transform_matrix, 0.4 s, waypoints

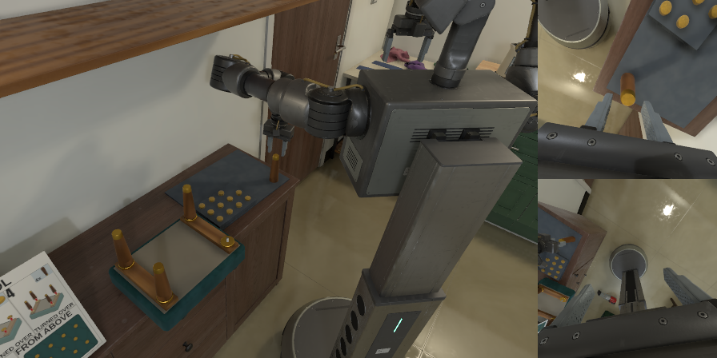R 381 -70 581, 0 0 -100, 0 -100 0, 110. L 480 288 162, 0 0 -100, 51 86 0, 47. Base. Camera -652 525 970, 76 -14 -64, -14 -99 6
right matrix: 1.000 -0.001 0.000 0.381 -0.001 -1.000 0.000 -0.070 0.000 0.000 -1.000 0.581; gripper: 0.110
left matrix: -0.862 0.506 0.002 0.480 0.506 0.862 0.003 0.288 0.000 0.003 -1.000 0.162; gripper: 0.047
base: 0.000 0.000 0.000

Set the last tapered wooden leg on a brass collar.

right matrix: 1.000 -0.001 -0.001 0.381 -0.001 -1.000 0.000 -0.070 -0.001 0.000 -1.000 0.581
left matrix: -0.862 0.506 0.000 0.482 0.506 0.862 -0.001 0.290 0.000 -0.001 -1.000 0.080
